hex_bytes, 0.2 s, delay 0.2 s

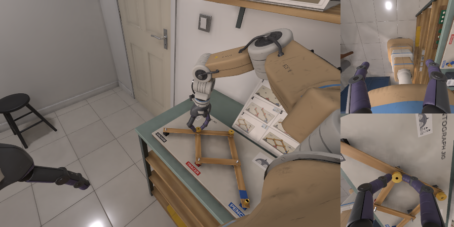R 130 567 522, 3 100 -1, 93 -2 37, 21, tips 0 -20 146, 0 18 146. L -210 289 87, 0 100 -1, 76 0 65, 126, tips 0 75 146, 0 -74 147. Base. Head -40 42. Camera 639, 0 67 74, 100 0 0

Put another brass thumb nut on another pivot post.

80080080080E80A947F4E800800800800800800800800800800800800000800800800800800800800800800800800
